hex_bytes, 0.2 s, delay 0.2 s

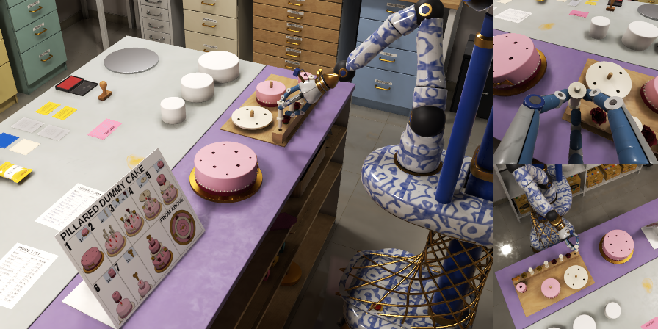R 137 1093 1790, -80 60 6, 36 39 84, 26, tips 0 -16 147, 14 11 149, -25 15 146. Base. Camera 1245, 0 60 80, 100 0 0

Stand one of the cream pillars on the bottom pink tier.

84B60A8EA7B98117F9EBD800800800800800800800800800800800800
